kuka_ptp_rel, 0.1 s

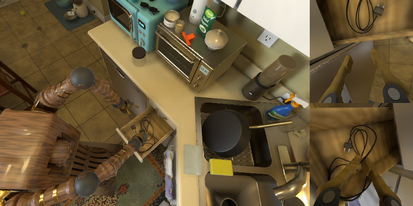R joints 101 -18 39 59 -25 -20 -65, 517 200 734, 21 53 -82, 93 16 34, 1. L joints 136 4 -10 123 27 10 -79, 426 355 767, 34 20 -92, -60 -70 -37, 48. Torso joints 264. Camera 553 -80 1803, 2 44 -90, 100 7 5

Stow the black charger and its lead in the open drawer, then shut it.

R: PTP_REL {A1 -0.64, A2 -0.20, A3 -0.21, A4 -0.65, A5 -0.14, A6 -0.49, A7 0.17}
R: GRIP(0.0)
